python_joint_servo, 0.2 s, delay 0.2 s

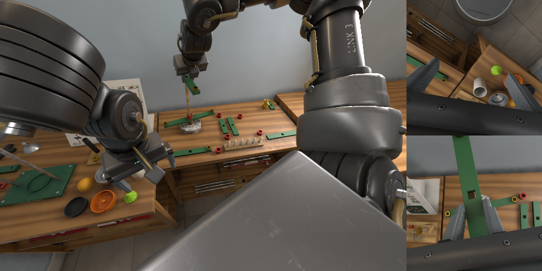R joints 133 33 -122 110 -68 -4 -6, 608 -283 315, 56 -11 -82, -19 -98 0, 29. L joints 123 -1 -89 125 -70 26 -139, 317 -7 252, 0 0 -100, 0 100 0, 110. Torso joints 659. Camera 116 -41 590, 54 -35 -76, -54 -84 0
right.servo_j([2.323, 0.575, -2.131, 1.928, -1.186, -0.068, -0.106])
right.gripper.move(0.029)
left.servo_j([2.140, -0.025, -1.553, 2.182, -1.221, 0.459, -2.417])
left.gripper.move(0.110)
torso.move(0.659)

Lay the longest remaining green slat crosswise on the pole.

right.servo_j([2.307, 0.572, -2.131, 1.930, -1.180, -0.086, -0.099])
right.gripper.move(0.018)
left.servo_j([2.139, -0.024, -1.553, 2.182, -1.220, 0.459, -2.418])
